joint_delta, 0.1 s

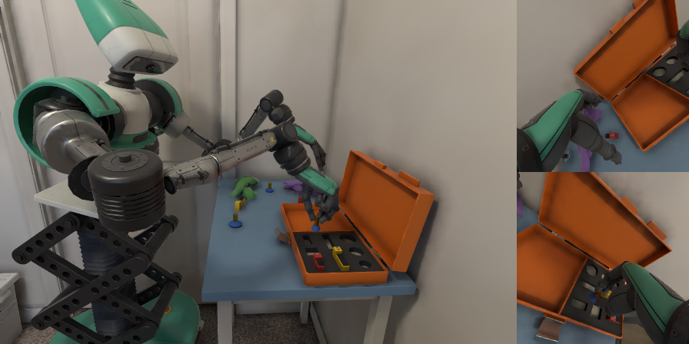R joints 89 43 -75 101 51 -75 54, 613 -130 859, -1 -1 -100, 100 5 -1, 4, tips 15 37 124, 24 54 125, 7 58 125, -10 43 56, -22 42 51. L joints 60 14 -29 105 18 -106 33, 588 98 917, 0 0 -100, -100 0 0, 96, tips 15 12 123, 21 -106 124, 4 -106 125, -13 -107 122, -28 -104 102. Torso joints 163. Base. Camera 509 -767 1175, -6 95 -31, 100 8 3

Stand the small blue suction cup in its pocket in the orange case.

R503490511418518535434496t501510497i499495498m499494497r500500500l500500500 L500500500501500499500500
